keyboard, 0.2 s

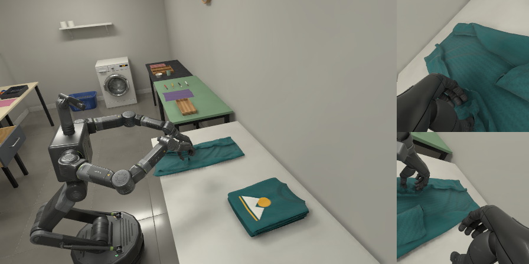R -138 856 1198, 11 99 13, 67 -17 72, 40, tips 15 20 124, 21 74 125, 4 75 125, -13 75 121, -28 76 109. L -166 983 1459, 0 100 0, -100 0 -9, 30, tips 15 -24 124, 21 -69 125, 4 -69 125, -13 -70 122, -28 -72 109. Base. Camera 1817, -4 50 87, 100 7 0

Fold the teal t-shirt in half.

R> d1 f5 w11 k1 e2 j1 z4 thumb 0 -2 0 index 0 2 0 middle 0 2 0 ring 0 2 -1 little 0 2 -1 L> r10 z13 thumb 0 7 0 index 0 -7 0 middle 0 -8 0 ring 0 -7 0 little 1 -8 0
